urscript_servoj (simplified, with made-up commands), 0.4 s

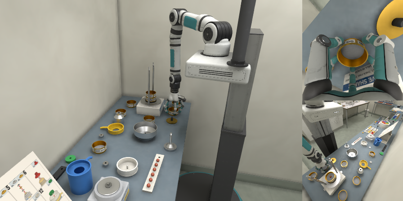R joints 40 73 112 -1 -6 -48, 327 -224 31, 0 0 -100, 99 15 0, 83, tips 0 -49 147, 48 -16 147, 30 41 147, -29 40 147, -47 -16 147. Torso joints 918. Base. Camera -49 1170 749, 34 -85 -41, -93 -38 1
servoj([0.7000, 1.2804, 1.9627, -0.0225, -0.1037, -0.8307])
rq_move(120)
set_thumb([0.000, -0.049, 0.147])
set_index([0.048, -0.016, 0.147])
set_middle([0.030, 0.041, 0.147])
set_ring([-0.029, 0.040, 0.147])
set_little([-0.047, -0.016, 0.147])
set_torso([0.918])
set_base([0.000, 0.000, 0.0000])

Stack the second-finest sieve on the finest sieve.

servoj([0.6986, 1.2810, 1.9607, -0.0120, -0.1012, -0.8383])
rq_move(157)
set_thumb([0.000, -0.036, 0.145])
set_index([0.035, -0.012, 0.144])
set_middle([0.022, 0.030, 0.144])
set_ring([-0.022, 0.029, 0.144])
set_little([-0.034, -0.011, 0.144])
set_base([0.000, 0.000, -0.0001])
